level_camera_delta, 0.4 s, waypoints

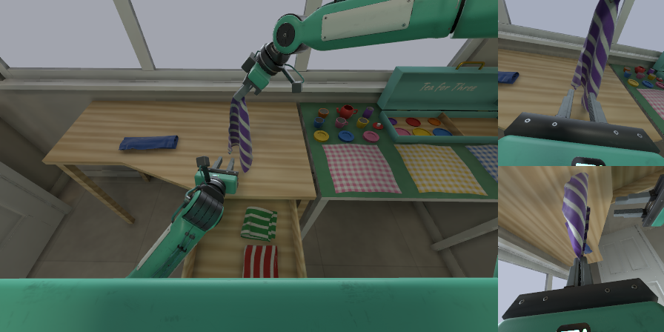R -29 327 511, -59 79 16, -25 2 -97, 2. L -72 486 395, 16 31 94, 99 -1 -16, 28. Base. Head 0 52. Camera 1394, 0 79 61, 100 0 0

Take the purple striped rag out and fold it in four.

R500500500500500500498 L507507534500491500500
